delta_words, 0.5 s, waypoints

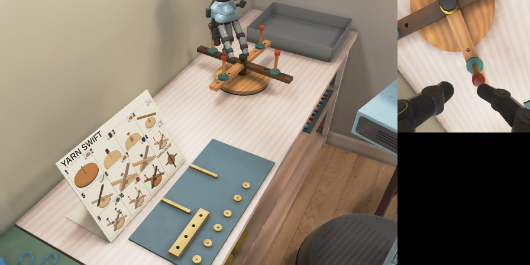R 79 777 1413, -1 100 0, 48 0 -88, 32, tips 0 -26 176, 30 124 157, 0 29 180, -30 124 157. Base. Camera 1006, 0 65 76, 100 1 0

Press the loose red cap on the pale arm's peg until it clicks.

R left 1 up 8 near 1 tipaway 0 close 5t500500500i500501500m500495499r500500500 B500500500
